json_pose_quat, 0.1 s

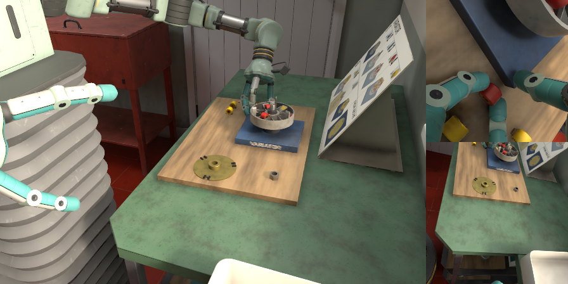R 422 -198 1115, 19 87 -45, 94 -29 -18, 142, tips 0 -82 147, 71 41 147, -71 41 147. L 493 433 857, 2 -62 -79, 2 -78 62, 26, tips 0 27 147, 16 -8 149, -16 -8 150. Base. Camera 719 -473 1323, -31 79 -52, 94 35 -3
{"right": {"position": [0.422, -0.198, 1.115], "rotation": [0.370, -0.711, -0.467, -0.373], "gripper": 0.142, "thumb": [0.000, -0.082, 0.147], "index": [0.071, 0.041, 0.147], "middle": [-0.071, 0.041, 0.147]}, "left": {"position": [0.493, 0.433, 0.857], "rotation": [0.328, 0.945, 0.014, 0.006], "gripper": 0.026, "thumb": [0.000, 0.027, 0.147], "index": [0.016, -0.008, 0.149], "middle": [-0.016, -0.008, 0.150]}, "base": [0.000, 0.000, 0.000]}

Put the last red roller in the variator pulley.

{"left": {"position": [0.493, 0.434, 0.871], "gripper": 0.011, "index": [0.011, -0.007, 0.147], "middle": [-0.012, -0.007, 0.149]}}
